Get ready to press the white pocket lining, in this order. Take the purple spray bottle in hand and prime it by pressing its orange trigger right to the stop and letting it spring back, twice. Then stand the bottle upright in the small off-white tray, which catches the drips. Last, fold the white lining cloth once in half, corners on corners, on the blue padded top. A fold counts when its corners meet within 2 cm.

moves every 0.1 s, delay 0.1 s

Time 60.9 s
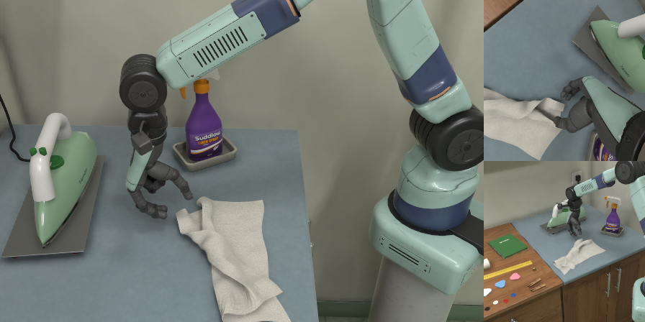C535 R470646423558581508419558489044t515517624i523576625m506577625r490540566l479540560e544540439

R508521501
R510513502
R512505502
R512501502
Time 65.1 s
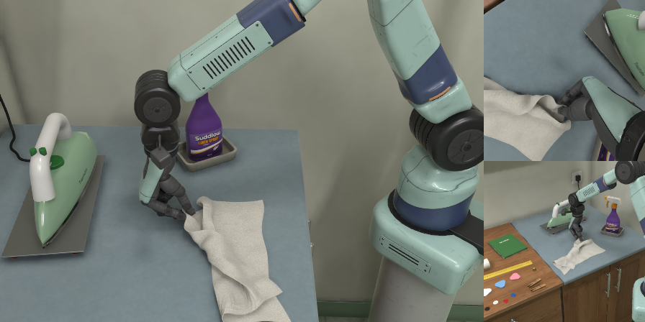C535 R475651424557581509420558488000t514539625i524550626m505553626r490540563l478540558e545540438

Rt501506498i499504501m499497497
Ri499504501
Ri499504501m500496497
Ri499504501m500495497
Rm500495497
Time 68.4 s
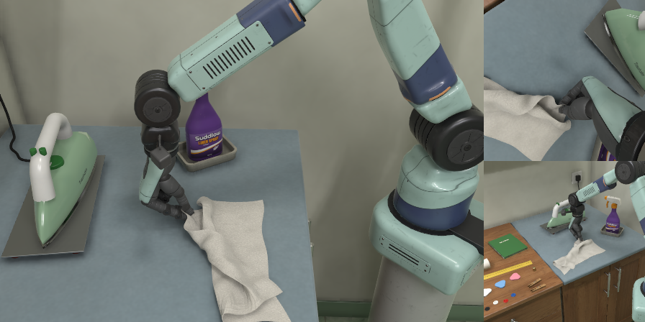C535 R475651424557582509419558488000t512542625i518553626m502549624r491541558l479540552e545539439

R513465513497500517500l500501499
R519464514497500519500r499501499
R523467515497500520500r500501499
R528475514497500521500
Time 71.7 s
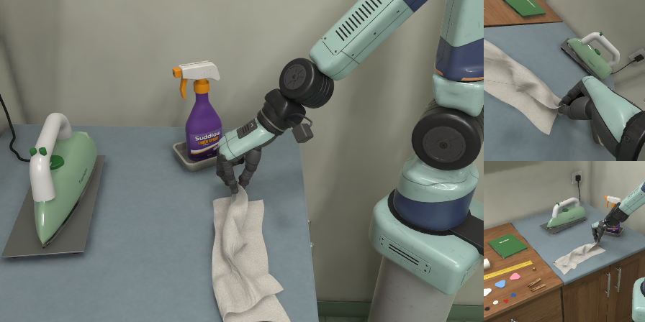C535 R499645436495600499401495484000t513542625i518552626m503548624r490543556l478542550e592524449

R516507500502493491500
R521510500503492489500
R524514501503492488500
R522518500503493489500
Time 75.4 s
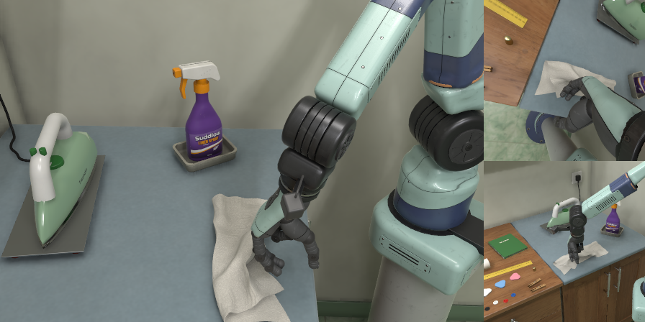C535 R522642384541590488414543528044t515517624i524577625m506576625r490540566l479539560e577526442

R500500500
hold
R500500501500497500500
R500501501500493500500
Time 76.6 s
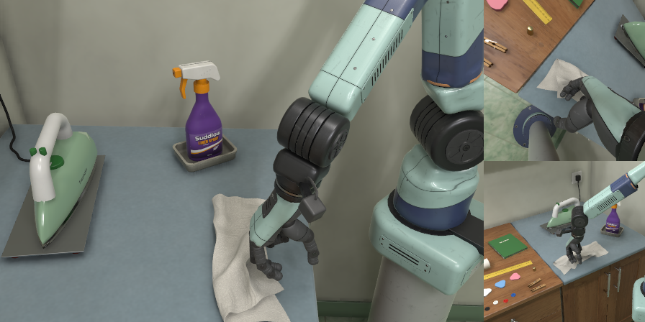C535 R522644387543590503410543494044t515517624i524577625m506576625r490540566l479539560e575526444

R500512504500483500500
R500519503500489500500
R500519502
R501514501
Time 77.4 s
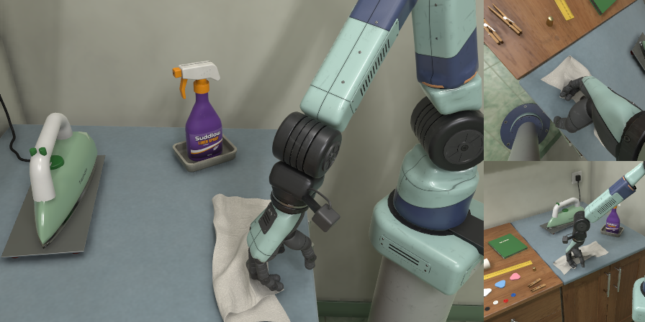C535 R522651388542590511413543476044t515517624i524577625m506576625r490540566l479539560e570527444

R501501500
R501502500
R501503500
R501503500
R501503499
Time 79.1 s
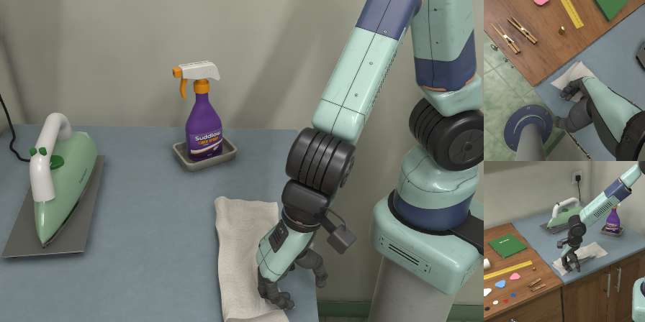C535 R525652379542590511413543476044t515517624i523576625m506576625r490540566l479539560e568528441

hold
Ri501503500
R502501498
R504501497i502504500
R506501494
R508501492m500501501
R510501490i501503501
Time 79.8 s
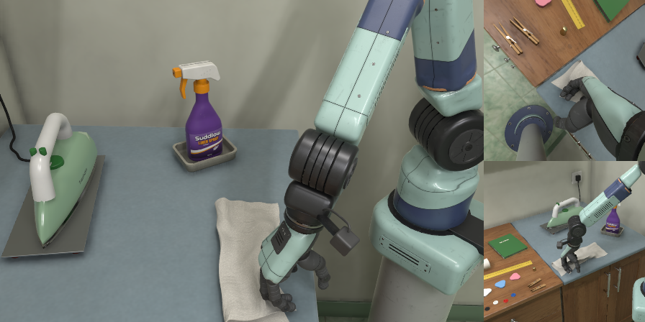C535 R526652378541590511413543477044t515517624i524577625m506576625r490540566l479539560e568528440

R510501489i501502501
R508501492m500499500
hold
Ri500502501
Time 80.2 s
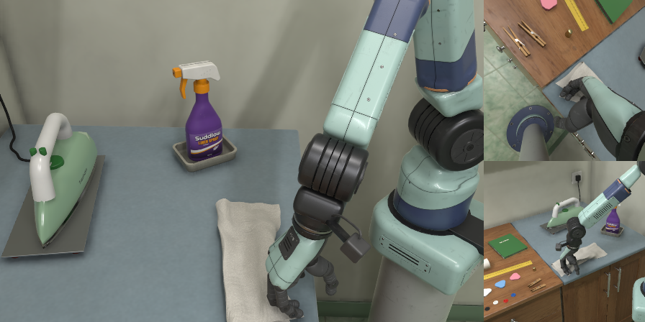C535 R529651375541590511413543477044t515517624i524577626m506576626r490540566l479539560e568528439

hold
Ri500502500
hold
R500500500500500500500
R501499500i500501500
R501497500
R501494500
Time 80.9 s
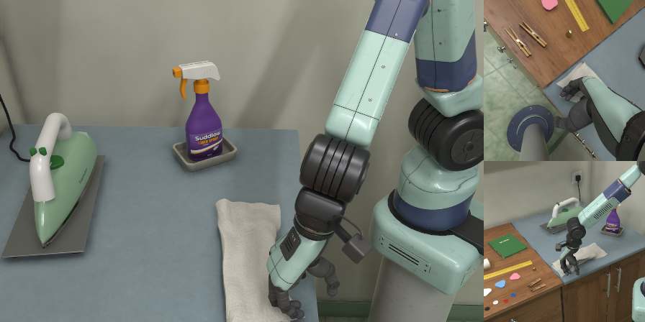C535 R529651375541590511413543477045t515517624i524577626m506576626r490540566l479539560e569528439

R501488504500500499500i500499500
R500482511500501499500
R499481525500504499500
R498486542501510498500i500499500
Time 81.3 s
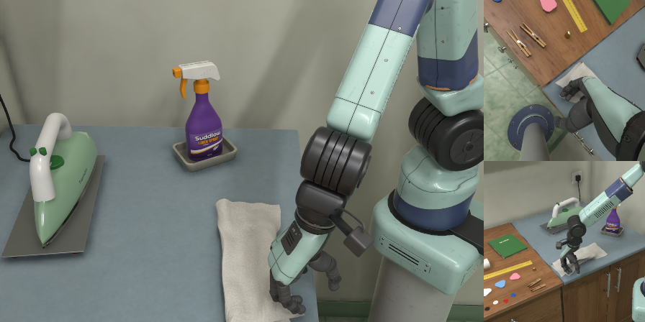C535 R530647377542590511413543477044t515517624i524577626m506576626r490540566l479539560e574527442

R496493553501514497500
R495500558501517496500
R493508550501515496500
R492516534
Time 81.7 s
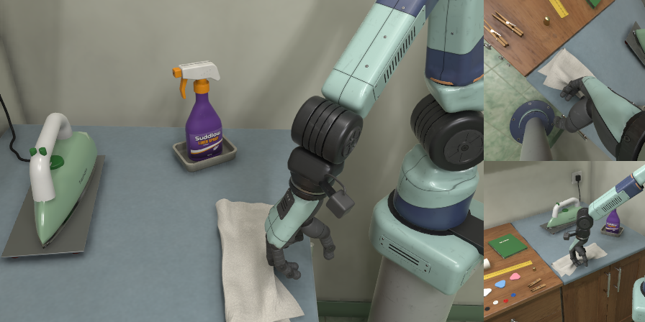C535 R529645391545589506412546488044t515517624i524576626m506576626r490540566l479539560e582525445

R489518518500505499500
R486513509
R484507505
R482502503
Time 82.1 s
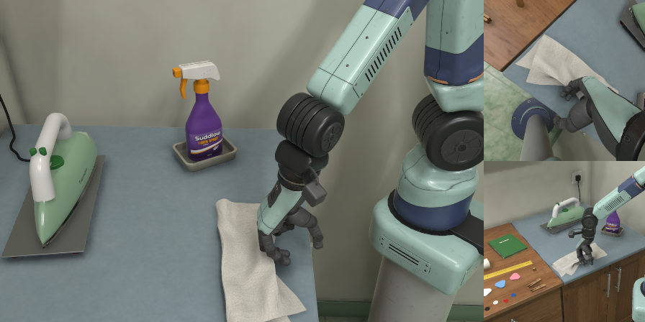C535 R525650399548588502412548496044t515517624i524576626m506576626r490540566l479539560e579525446

R482501503
R481499502
R482499502
R483499502
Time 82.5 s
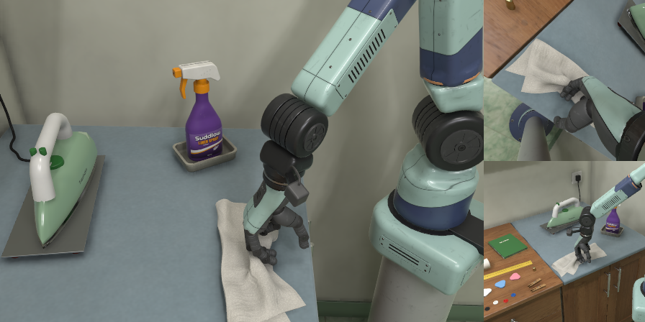C535 R519650400548588502412548496044t515517624i524576626m506576626r490540566l479539560e573527447

R487500502
R492500501
Rm500501500
hold
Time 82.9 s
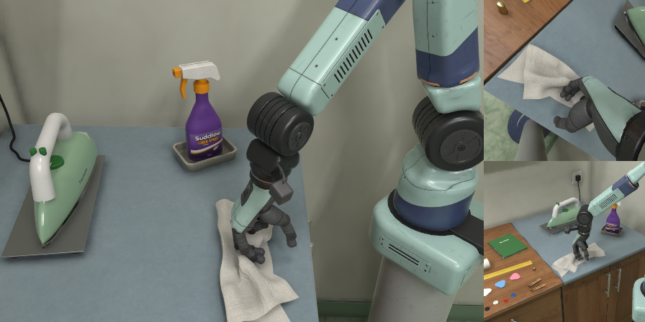C535 R515650401547588502412548496044t515517624i524576626m506575626r490540566l479539560e571527447

hold
hold
R503500500
R506500499
R512500499
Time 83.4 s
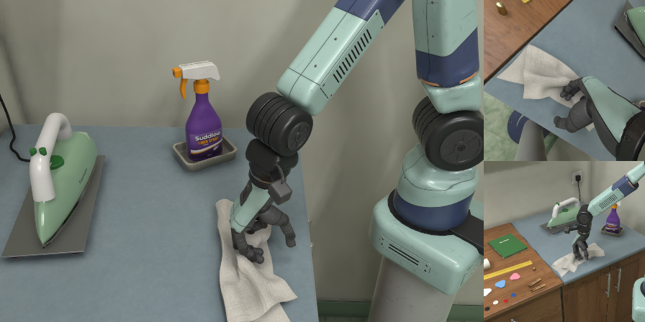C535 R515650401547588502412547496044t515517624i524576626m506576626r490540566l479539560e572527447

R517500498
R521499497
R523496496
R523487494500501500500
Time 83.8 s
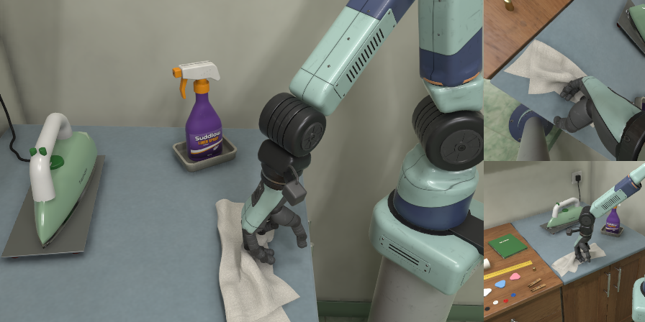C535 R521649400547588502412547496044t515517624i524576626m506576626r490540566l479539560e576526446

R521478491500502500500
R517474482501507502500
R513476473501513504500
R508481466501518506500
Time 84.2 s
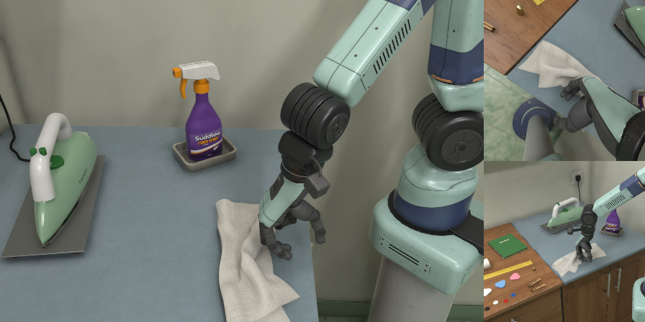C535 R527643397546589500411546500044t515517624i524576626m506576626r490540566l479539560e584524446

R505486463501521507500
R502490462501522507500
R502492463501522506500
R501493468501519506500
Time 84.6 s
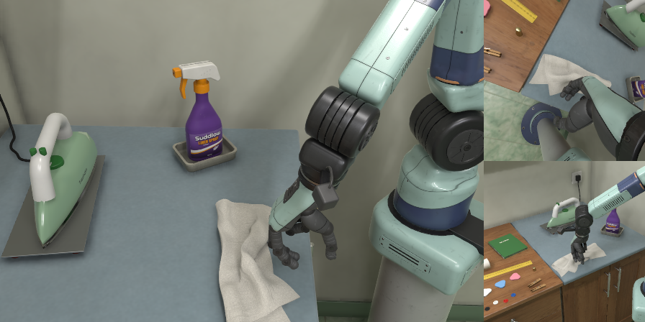C535 R528639384539592492411539521044t515517624i524576626m506576626r490540566l479539560e586524444

R501494475501515505500
R500497484501509503500
hold
R500500497500502500500
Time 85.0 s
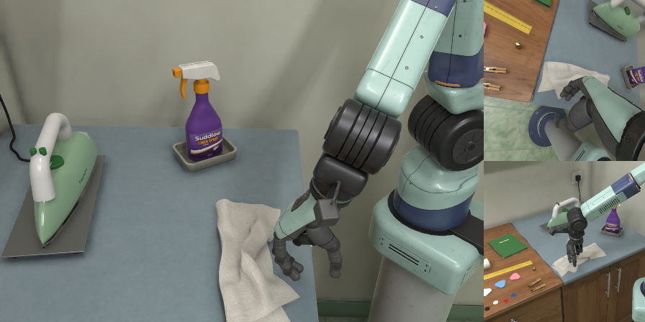C535 R528637376532594487413535536044t515517624i524576626m506576626r490540566l479539560e582525441

hold
hold
hold
R493501509501500503500t500503500i500498500m500498500
R485502519502499505500t501512498i499494499m500494498r500500498l500500498
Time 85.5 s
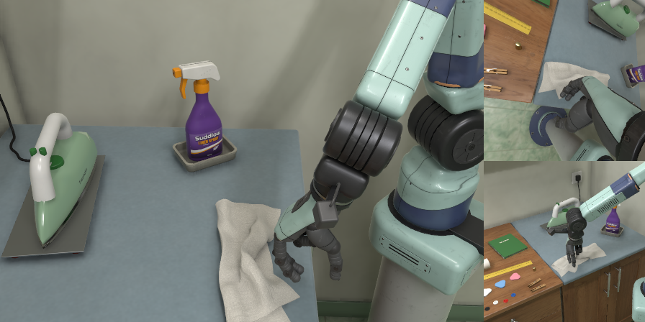C535 R528637376532594487414535537044t515517624i524576626m506576626r490540566l479539560e581525441

R474503531504499509500t500505499i500497499m500497499r500500499l500500499
R467504538505498511500t501513498i499493499m500493498r500500498l500500498
R463505543505498513500t499496501i500501501m500501501r500500501l500500501
R462506546506498514500
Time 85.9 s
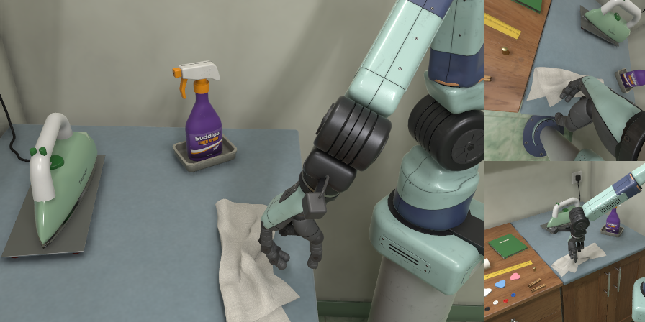C535 R521638384525596490411527537031t516525623i523571625m506572624r490540565l479539558e583525442

R463511546506498515500
R466517541506498514500
R475526530505499512500
R486532517503499509500
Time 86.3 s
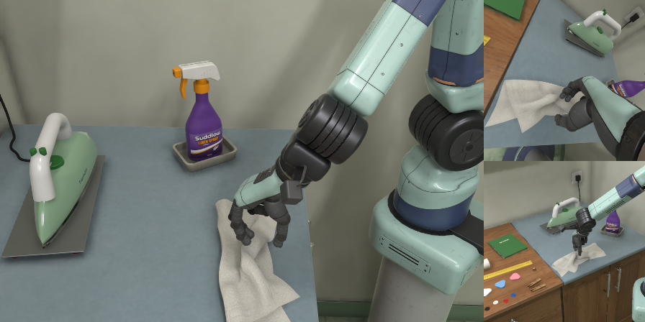C535 R508641399510599497407510536036t515521624i523573626m506573625r490540566l478539559e583525443

R494531508502500506500
R498525503
R499516501501500502500
hold
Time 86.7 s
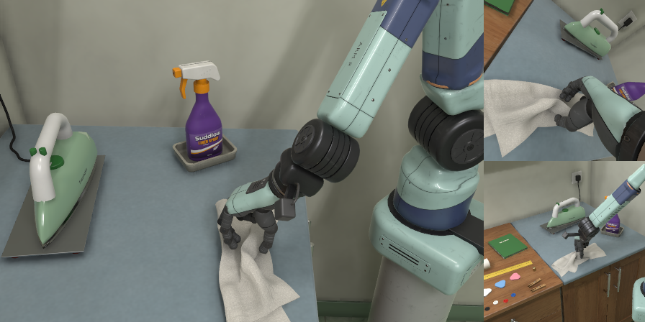C535 R504651403502600500407502535037t515521624i523573626m506573625r490540566l478539559e575526440

hold
hold
hold
Rt500505500i500494500m500495500
hold
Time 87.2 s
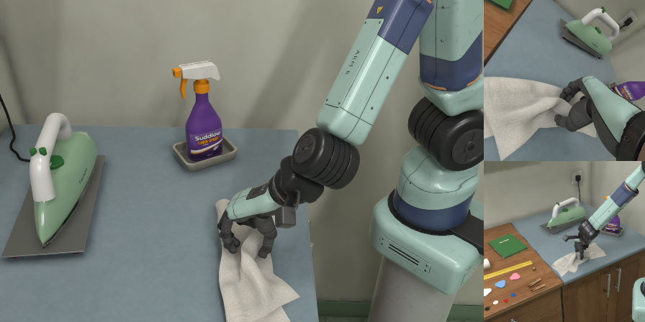C535 R504653404501600500406500535037t515521624i523573626m506573625r490540566l478539559e573527439

Rt500505500i500493499m500495500
Rt500504500i500493499m500495500
Rt500504500i500494500m500495500
Rt500504500m500495500
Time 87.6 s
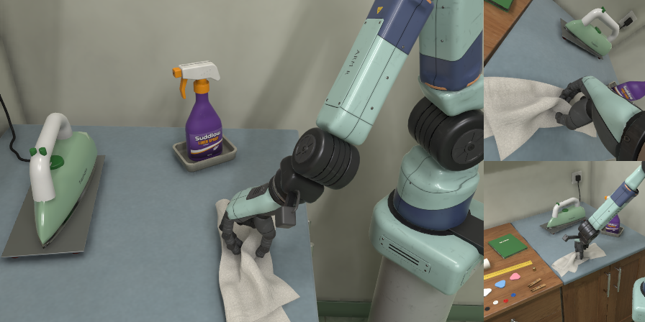C535 R504653404501600500406500535023t515527624i523564625m506566625r490540566l478539559e573527439

Rt500504500i500496500m500495500
Rt500504500i500494500m500495500
Rt500504500m500495500
Rt500504500i500495500m500495500
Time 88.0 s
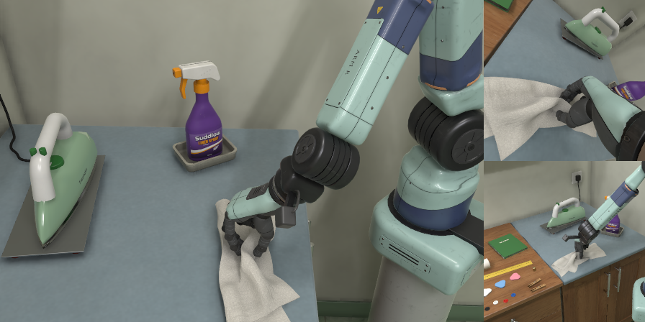C535 R504653404501600500406500535014t515531624i523559626m506561625r490540566l478539559e573527439

Rt500505500i500494500m500495500
Rt500505500i500494500m500495500
Rt500505500i500494499m500495500
Rt500505500i500494498m500494500
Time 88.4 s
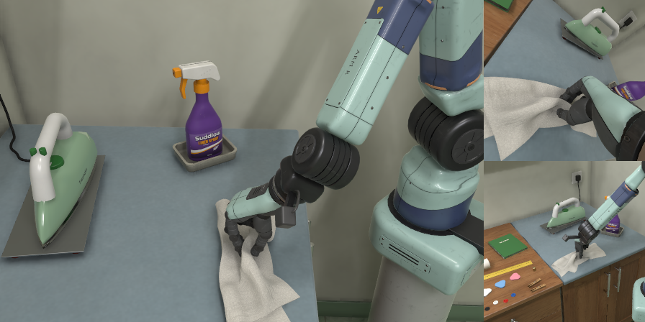C535 R504653404501600500406500535002t515536625i524552626m506554626r490540566l478539559e573527439

Rt500506499m500494499
Rt500503499i500497499
Rt501514496i498494498m499493496r500500499l501500499
Rt502523491i496489496m498489494r500500497l501500497
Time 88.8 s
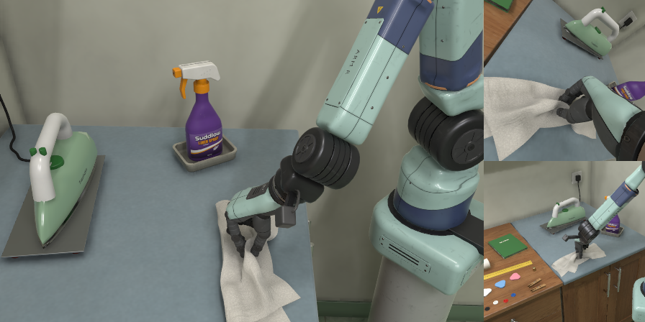C535 R504653404501600500406500535000t515536625i525551626m507551626r490540566l479539559e573527439

Rt503530487i495486494m498487492
Rr500500497
Rr500500497l500500498
Rt502530487m496486492l500500498
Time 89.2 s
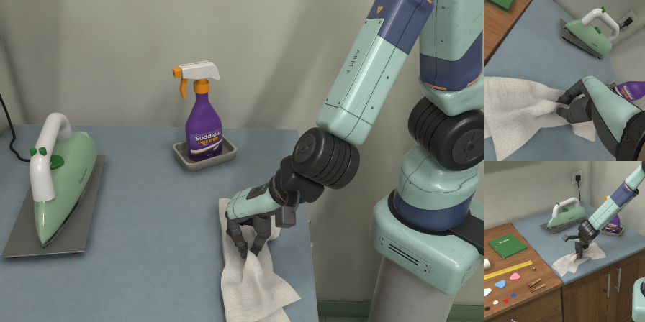C535 R504653404501600500406501535000t516537625i527549625m509552626r490540562l479540556e573527439

Rr500500497l500501498
Rr500500497l501501498
Rl500501498
Rr500501497l500501498
Rl500500498
Rl500501498
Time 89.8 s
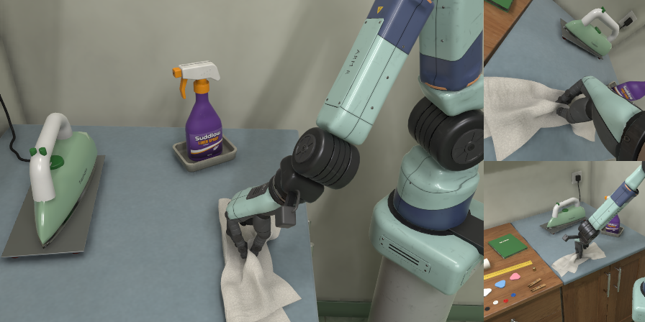C535 R504653404501600500406501535000t516537625i527549625m509552626r490541558l479541553e573527439

Rr499501499
hold
Rr500502499
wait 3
R498493500499500497500
R496485500497500494500
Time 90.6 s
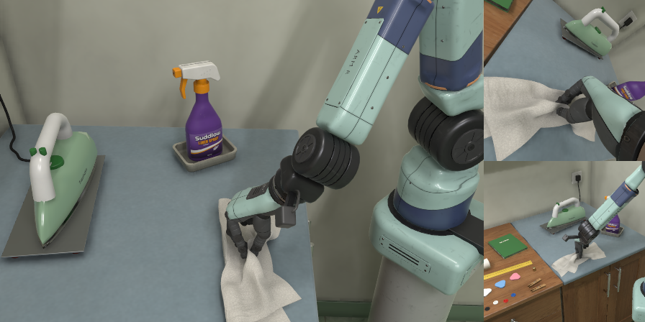C535 R504652404501600500407501535000t516537625i527549625m509552626r490543556l478542551e573527440

R493479499497500492500
R493479500496500492500
R494482499497500493500
R495485500497500494500
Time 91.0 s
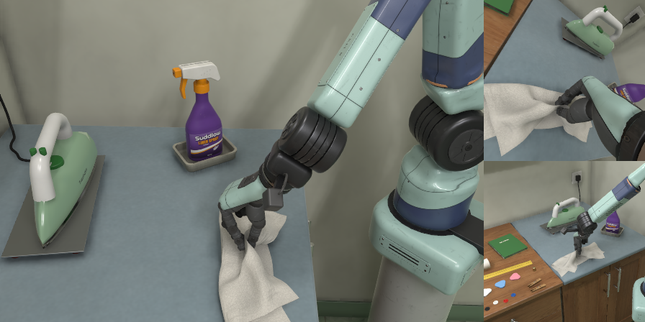C535 R503646403510599497407510535000t516537625i527549625m509552626r490543556l478542551e577526443

hold
hold
R500498500500500499500
R500499500
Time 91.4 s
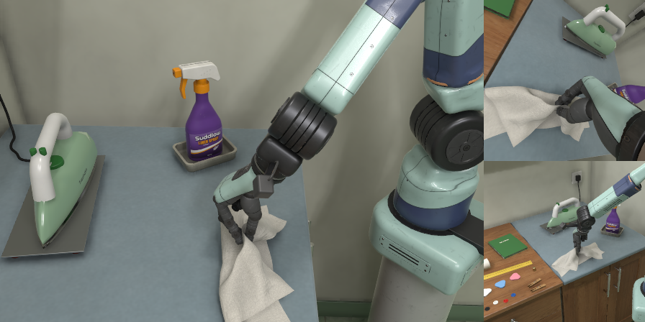C535 R502644403513599495407514535000t516537625i527549625m509552626r490543556l478542551e578525444

hold
hold
R508505497501496501500
R515509494501492503500
R521514492501489504500
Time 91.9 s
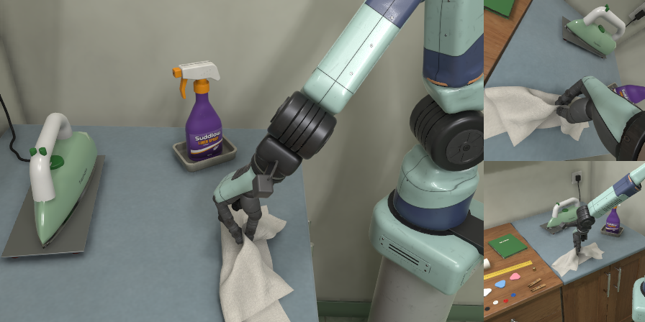C535 R503644403513599496407514534000t516537625i527549625m509552626r490543556l478542551e579525443

R521516491501488505500
R520518491501488504500
R518518491500488504500
R515517493500490503500
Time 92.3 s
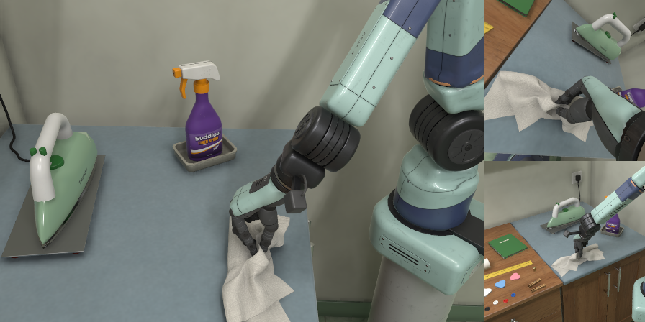C535 R509649400508600499403508521000t516537625i527549625m509552626r490543556l478542551e580525442

R511514494500492502500
R507509496500495501500
hold
hold
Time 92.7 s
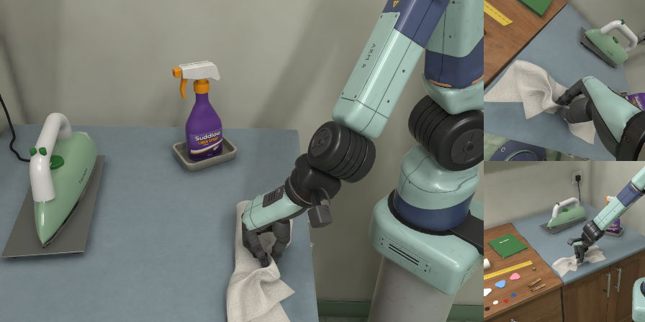C535 R512653398506600499401506513000t516537625i527549625m509552626r490543556l478542551e579525441

hold
hold
hold
R493499502
R484494504
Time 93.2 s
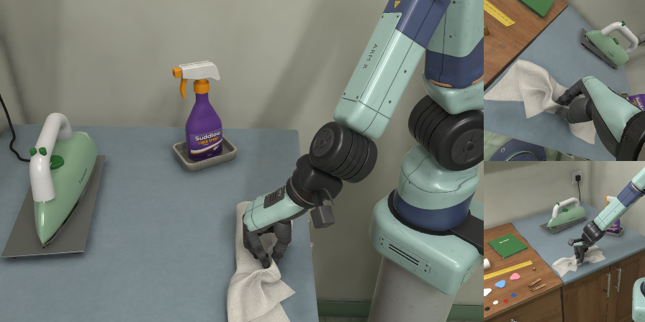C535 R512653398506600499401506512000t516537625i527549625m509552626r490543556l478542551e579525442

R475491506501499500500
R469489507
R467492508500498500500
R466495508500498500500
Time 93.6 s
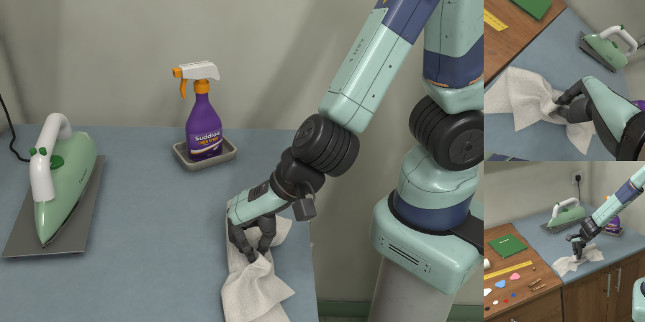C535 R504650400506600500401506511000t516537625i527549625m509552626r490543556l478542551e577526442

R467499507500497500500
R468502507500496500500
R472504505500496500500
R477505504500496500500
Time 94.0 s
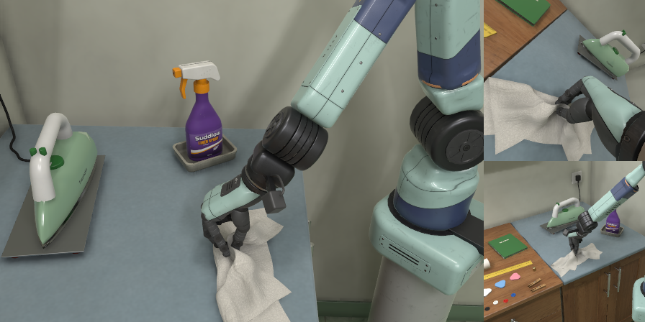C535 R493650402506600500400506507000t516537625i527549625m509552626r490543556l478542551e570528443

R486504503
R493502502
hold
R499500500
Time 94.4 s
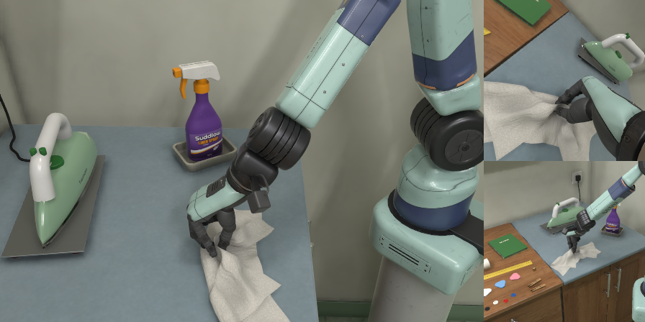C535 R490651403506600500400506505000t516537625i527549625m509552626r490543556l478542551e567528443

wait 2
R502489498
R504478497
R505468495
R506465495
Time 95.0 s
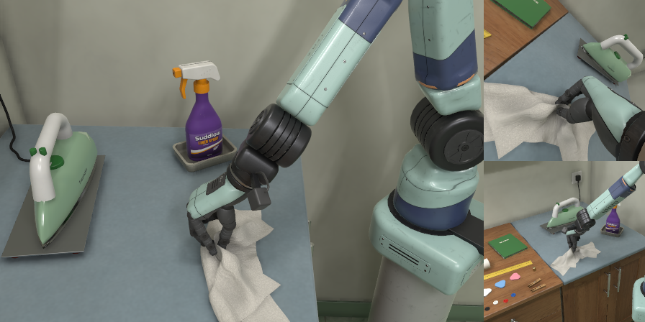C535 R490647402506600500400506505000t516537625i527549625m509552626r490543556l478542551e572527445

R506468495
R506474496500500500500
R504484497
hold
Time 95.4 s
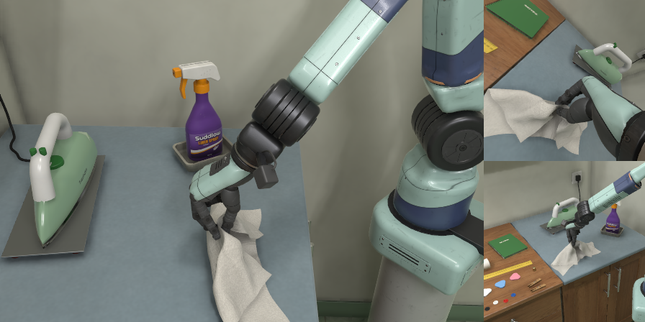C535 R492637401506600500400506505000t516537625i527549625m509552626r490543556l478542551e579525446

hold
hold
hold
hold
R508500500
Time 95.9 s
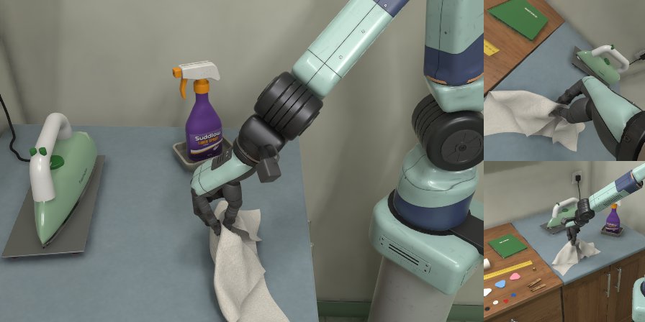C535 R492636401506600500400506505000t516537625i527549625m509552626r490543556l478542551e580525446

R517500499500500501500
R524499499
R527500498500500501500
R525500499
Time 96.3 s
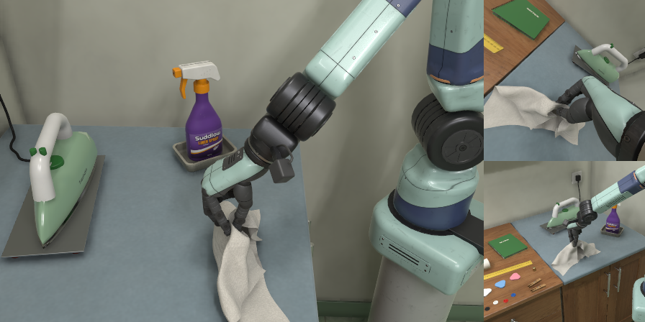C535 R499636400505600500400505505000t516537625i527549625m509552626r490543556l478542551e585524446

R521500499
R514500500
R507500500500500500500
hold
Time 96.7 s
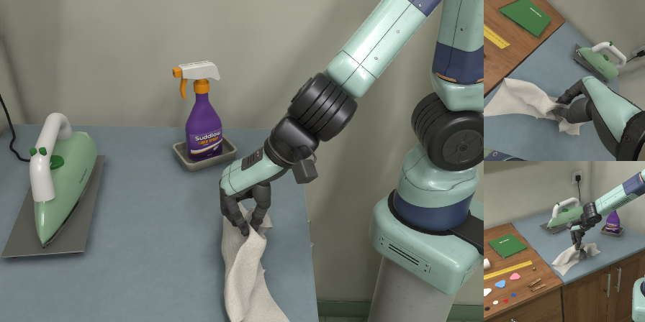C535 R504636400504600500400504505000t516537625i527549625m509552626r490543556l478542551e590524446

hold
hold
R490502501500500504500
R480503502500500508500
R471507503501500511500
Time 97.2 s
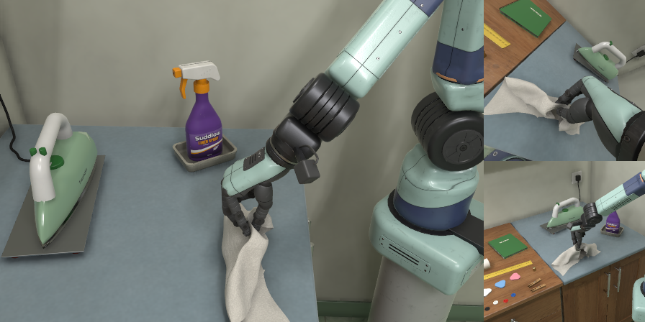C535 R504636400504600500400504505000t516537625i527549625m509552626r490543556l478542551e590524446

R468509503501500513500
R468515504501500514500
R470519504500500514500
R473524504500500510500
